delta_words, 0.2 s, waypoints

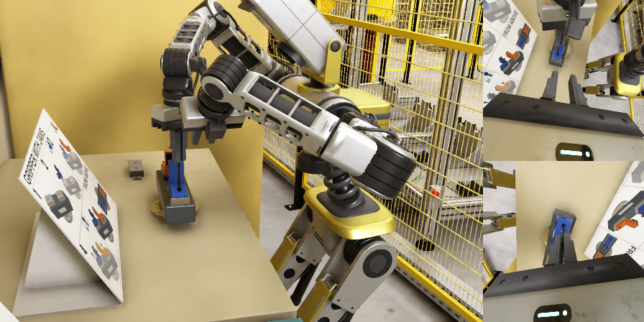R -129 429 1147, 0 100 0, -73 0 -68, 4. L -65 339 1011, -20 71 67, 96 0 29, 22. Base. Camera 611, 1 36 93, 100 -3 0

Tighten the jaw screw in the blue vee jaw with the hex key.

R right 1 up 6 tipaway 0 close 4 L away 1 ccw 1 B500500500
